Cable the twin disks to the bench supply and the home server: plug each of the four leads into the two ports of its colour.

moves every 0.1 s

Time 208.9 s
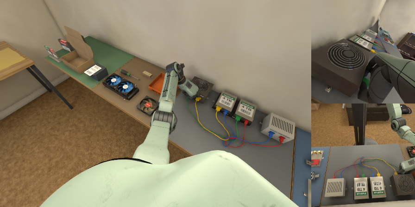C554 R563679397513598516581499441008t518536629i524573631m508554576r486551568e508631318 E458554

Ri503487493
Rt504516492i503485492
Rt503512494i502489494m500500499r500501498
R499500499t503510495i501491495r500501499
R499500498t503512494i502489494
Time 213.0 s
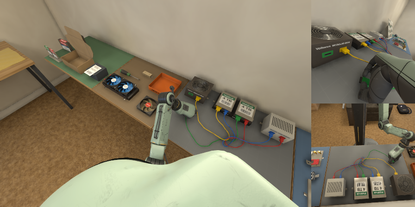C554 R552687366512596527596496472008t518537628i524574632m508555575r486552567e498662275 E458554

R500507500
Rt501509496i502490495r500500501
R500505500t501511495i501488494
Rt502512495i502487494
Rt502514494i503485492
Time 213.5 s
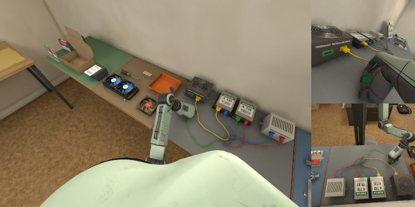C554 R553688366512595527596496472008t518537628i524574632m508555575r486552568e498662275 E458554

Rt502515493i503484491
Rt501509496i501490495
Rt500501500i500499500
Rt500499500i500501500
hold
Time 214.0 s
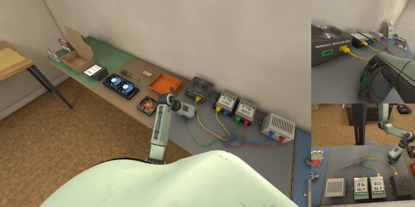C554 R553688366512595527596496472009t519537628i524575631m508555575r486552568e498662275 E458554

R500503500t499498500i499501500
Rt500498500i500501500
Rt500494501i499505500
Rt502490501i499509499m500499506r500498505
Rt503490502i499507499m500499507r500497508
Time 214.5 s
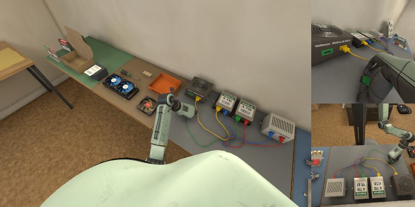C554 R552688366512596527596496472020t520529627i523583631m508554579r486551571e498662275 E458554

Rt504492501i500503499m500500507r500497508
Rt504495502i500499500m500500507r500499506
Rm500499506r500499504
Rm500499505
Rt501499501
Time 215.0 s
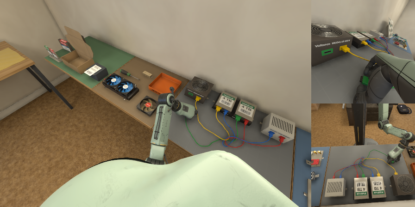C554 R552688366512596527596496472024t524525629i523583631m508553589r486548579e498662275 E458554

R500497500t500500501r500500501
R499491499
R499487497t499503500
R498488492t499504499
R498493491t499504499
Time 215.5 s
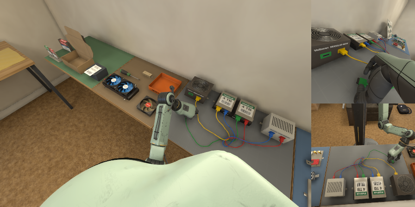C554 R552683363512596527596496472021t523528629i523583631m508553589r486548580e498663274 E458554

hold
hold
R500500500
hold
R500501499500498500500
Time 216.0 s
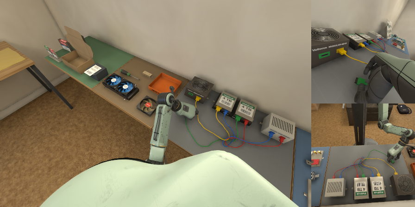C554 R552683363512596527596496473020t523529629i523583631m508553589r486548580e498663273 E458554

R501503498500494500500
R501507497500492500500
R501511496500493500500
R501512497501496500500
R500510498
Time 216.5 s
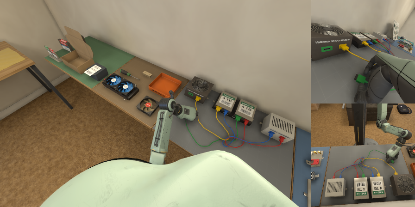C554 R552688361509595528598496483020t523529629i523583631m508553589r486548580e497665268 E458554

R500507500
hold
Rt499500501
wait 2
R500504500t499502501i500497500
R500504500499500499500t499504501i500495500
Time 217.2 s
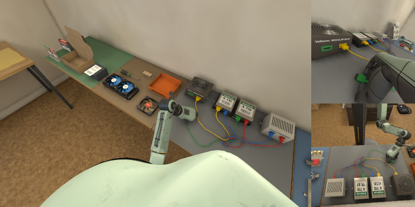C554 R552688362509595529598496483018t523530628i523582631m508553589r486548580e497665267 E458554

Ri500495500
Ri501495500
Rt500504501i501495500
Ri501495500
Rt499504500i500495500
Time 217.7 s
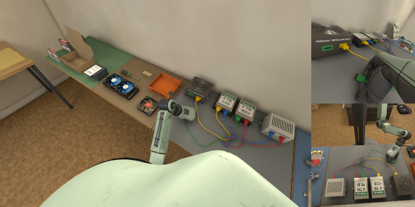C554 R552688362509595529599496483011t523533629i524574631m508553589r486548580e497665267 E458554

Rt499501500i500498499
Rt500507497i501493496m500500498r500500498
Rt501513495i503488493m500500496r500500496
R501502500t501515494i503486492
R501499500t501515494i503484492m500500496r500500496
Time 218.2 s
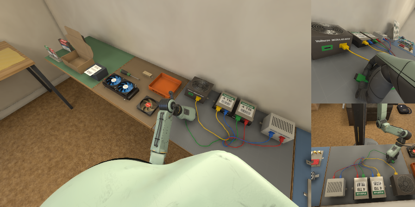C554 R552688361509595528598496483008t524535628i525573630m508553586r486548576e497665267 E458554

R501495500m500500496r500500497
R501490500t500514494i502485492m500500496r500501497
R500489500t500509496i501489494m500500496r500501497
Rt500506497i500491496m500500496r500501497
Rm500500497r500501497
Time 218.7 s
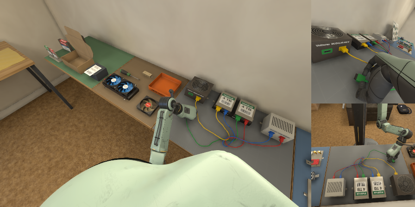C554 R552685361509595528598495483008t523536629i525573631m508553579r486549571e497664268 E458554

Rm500501497r500501497
hold
R500495501m500501498r500501498
R500487504501501500500
R500475509501503500500
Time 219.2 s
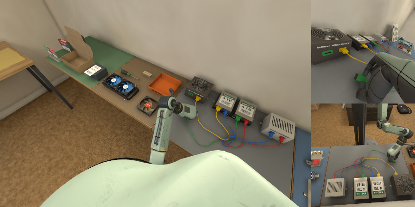C554 R552682362510595529598495482009t523536629i524573631m508554576r486551567e498664270 E458554

R500463513501505500500
R499463520504509500500r500501500
R499478531509514500500
R500498536510518499500t500507497i502490495
R502516531507519499500t500509496i502488494
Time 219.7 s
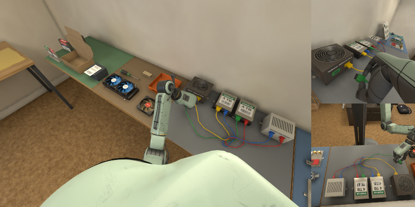C554 R552669376517592536592498461009t523536629i524573631m508554576r486552567e499657287 E458554

R504526525504519499500t501511495i503486493
R507524523502516499500t501513494i503484492
R510518523501511499500t501515493i503483491
R510510520501506500500
R510503515
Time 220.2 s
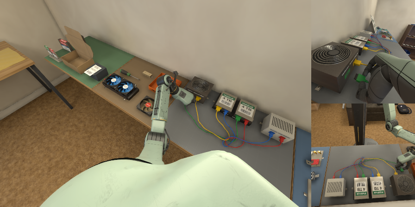C554 R557680389528590534579498439009t522536629i524573631m508554576r486552567e501648301 E458554

R506500508
R502499503t501514494i503484491
Rt501509496i502488494
Rt501506497i502491495r500500499
hold
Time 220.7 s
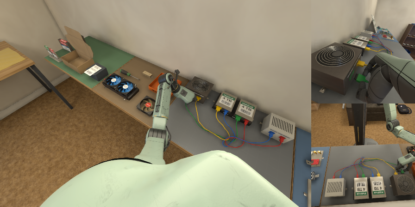C554 R559680391528590534579499439009t523536629i524573631m508554576r486552567e502646304 E458554

R501499501496500503500
R502497503491500507500r500500501
R502495505491500507500t501507497i502490495
R503495504494500505500t500506497i501491496
R503497503497500503500
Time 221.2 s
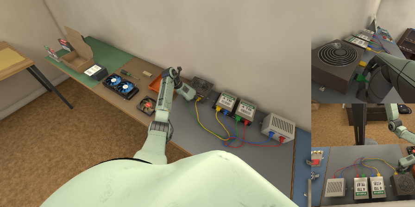C554 R559679392519595524579499439009t523536629i524573631m508554576r486552567e504640310 E458554

R502499503
R501500503
R501501502
R501500502500501500500
R501500502t501507497i502490495
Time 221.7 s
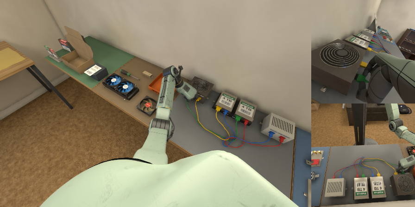C554 R560679393518596523579499439009t522536629i524573631m508554576r486552568e506638313 E458554

R502500503500502500500t501509496i502488494
R502500503500503499500t502511495i503486493
R502499503t502512495i503485492
Rt503514494i503484491
Rt503514493i503483490
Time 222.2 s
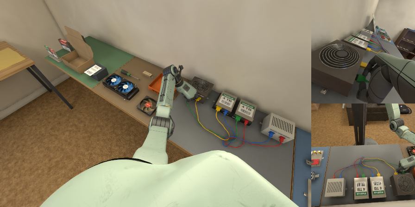C554 R561679394520596522577499436009t521536629i524573631m508554576r486552568e506636314 E458554

hold
hold
hold
R501500502499500501500t504522489i505477485m500500501
Rt505525486i506474482
R502500502500501501500t505527486i506472482
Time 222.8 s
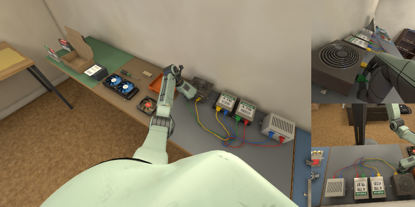C554 R561679394519596521577499436009t521536629i524573631m508554576r486552568e506636315 E458554

hold
R502500503500501500500m500500499
R502501504
R502500505
R502500505
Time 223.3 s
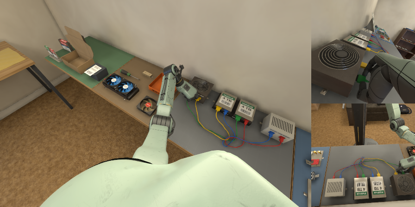C554 R561679394519596521576499435008t520536629i524573632m508554576r486552568e506635316 E458554

R503500505500501500500
R503500506
hold
hold
Rt508527485i506472480
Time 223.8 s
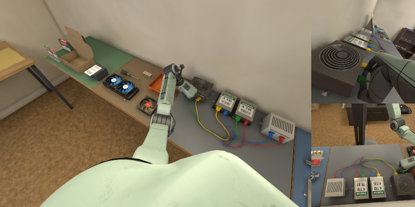C554 R561678395519596521575499434008t519537628i524574632m508554575r486552568e507634316 E458554

hold
hold
R502501504500504501500
R501501505501507501500
R501501504501505500500
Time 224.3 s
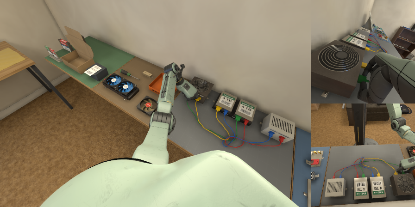C554 R561678395520596520572500431008t519537628i524574632m508554575r486552568e507632318 E458554

R502501504t509527486
hold
hold
R503501504499496499500
R504501504497492497500
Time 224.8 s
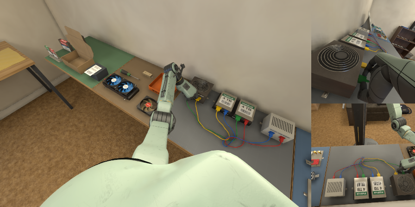C554 R561678395521596520573499431008t519537628i524574632m508554575r486552568e507632318 E458554

R504501504498494498500
hold
R503501505500499500500
Rt510527485
R503501505501501500500
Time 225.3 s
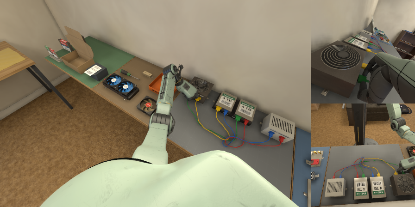C554 R562678395521596519576496436008t519537628i524574632m508554575r486552568e506633317 E458554

R502502505503504500500
R503502506506507500500
R503502506504506501500
R504501505t505527485i506472481
hold
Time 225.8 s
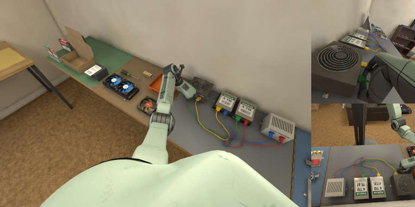C554 R561679396523595522571500430008t520537629i524574632m508554575r486552568e507633318 E458554

R504501505501500500500
hold
hold
R504500505496495501500
R504499505492492501500
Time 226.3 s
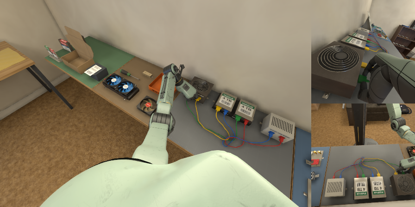C554 R562679395522595521573499431008t518537628i524574632m508554575r486552568e507633318 E458554

R504499505494494500500
hold
hold
R502501506504505501500
R502502507506509501500
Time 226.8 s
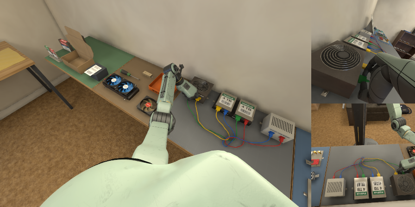C554 R562678395521596519574497433008t518537628i524574632m508554575r486552568e507632319 E458554

R502502506504506501500
hold
hold
hold
R503500503499496498500
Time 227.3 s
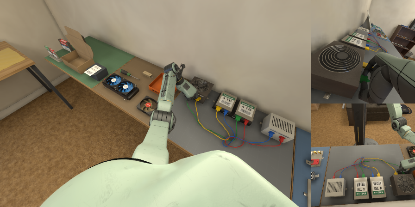C554 R562679396521595521570500429007t517538628i524574632m508554575r486552568e507631319 E458554

R503500503497493497500
R503500504498494498500
hold
hold
R502500505503505500500
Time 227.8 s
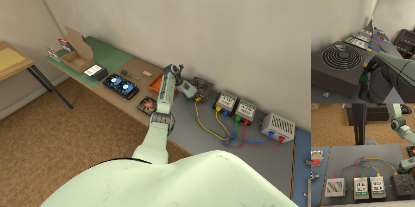C554 R562679396522595520575496434007t517538628i524574632m508554575r486552568e506633318 E458554

R502500505505508500500
R502500505504506500500
hold
hold
R504499505496496501500
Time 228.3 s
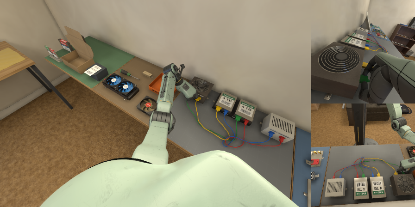C554 R562679396524594523570500428007t516538628i524574632m508554575r486552568e507632319 E458554

R504498505493492501500
R504498505495494501500t510525487
hold
hold
R503499506503504500500
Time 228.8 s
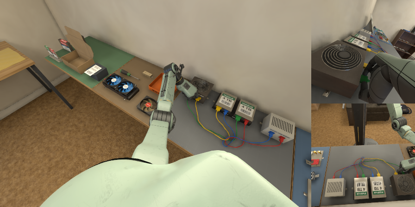C554 R562679396521596518574496433007t517538628i524574632m508554575r486552568e507631319 E458554

R502500506505508500500
hold
hold
hold
R504499506499496499500
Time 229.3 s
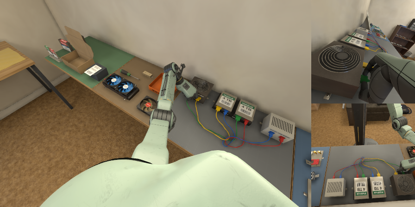C554 R562679396522595520569499428007t517538628i524574632m508554575r486552568e507630320 E458554

R504499506498492497500
R504499506498494498500
hold
hold
R503500506503504500500
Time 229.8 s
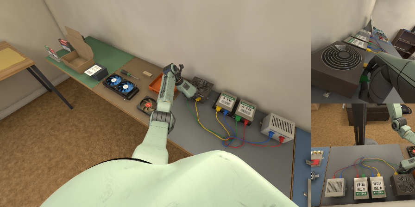C554 R562679396523595519574496433007t517538628i524574632m508554575r486552568e507631319 E458554

R503500507506507500500
R503500507504505500500
hold
hold
R504499506496495501500
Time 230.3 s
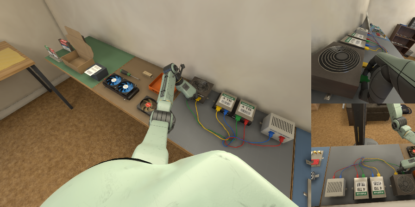C554 R562679397524594522569500428007t516538627i524574632m508554575r486552568e507631319 E458554

R505498506493492501500
R505498506495494501500
R504498506
hold
hold
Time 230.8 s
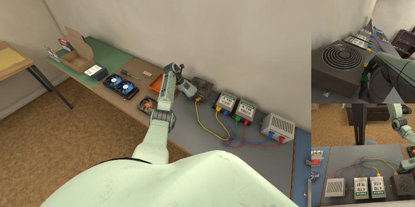C554 R562679396521596518574496433007t517538628i524574632m508554575r486552568e507630320 E458554

R503499506503504500500
R502499507505508501500
hold
R503499506501502500500
hold
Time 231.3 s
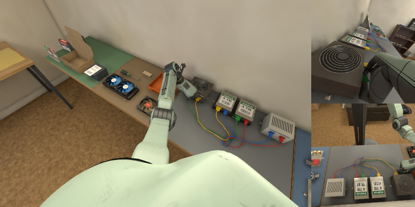C554 R562679397521596520569500427007t517538628i524574632m508554575r486552568e508628321 E458554

hold
R503499505499494498500
R504499505497490497500
R504499505498492497500
hold
